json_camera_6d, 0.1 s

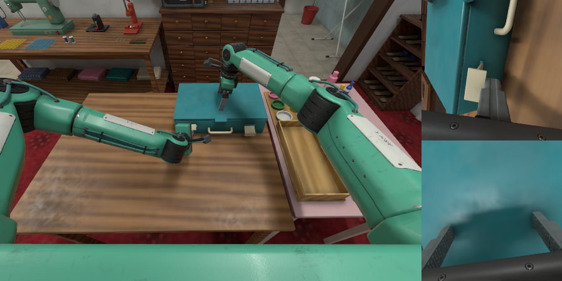R 45 -187 811, -21 61 77, -1 -79 62, 109. L -83 -33 743, 14 -28 95, 0 96 28, 0. Base. Head 0 52. Camera 636, 0 -62 -79
{"right": {"position": [0.045, -0.187, 0.811], "rotation": [-0.978, -0.121, -0.170, -0.010, -0.786, 0.619], "gripper": 0.109}, "left": {"position": [-0.083, -0.033, 0.743], "rotation": [0.990, 0.035, -0.135, 0.004, 0.960, 0.281], "gripper": 0.000}, "base": [0.000, 0.000, 0.000], "head": [0.001, 0.901]}

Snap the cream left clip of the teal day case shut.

{"right": {"position": [0.045, -0.179, 0.821], "rotation": [-0.978, -0.119, -0.170, -0.011, -0.788, 0.616], "gripper": 0.110}, "left": {"position": [-0.082, -0.044, 0.740], "rotation": [0.990, 0.036, -0.135, 0.004, 0.960, 0.280], "gripper": 0.000}, "base": [0.000, 0.000, 0.000], "head": [0.001, 0.901]}
